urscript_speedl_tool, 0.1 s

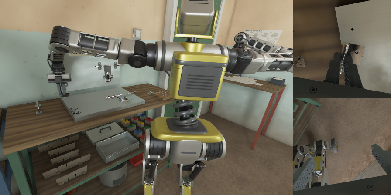R 546 160 904, 0 100 0, 100 0 2, 110. L -493 330 835, 0 100 0, 96 -1 29, 11. Base. Camera 415, 2 36 93, 100 -6 0

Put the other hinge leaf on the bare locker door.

speedl(in_tool([0.000, 0.000, 0.000, 0.00, 0.00, 0.00]), a=5) # right
rq_move(0) # right
speedl(in_tool([0.096, 0.000, 0.020, -0.01, -0.01, -1.13]), a=5) # left
rq_move(255) # left
set_base([0.000, 0.000, 0.00])
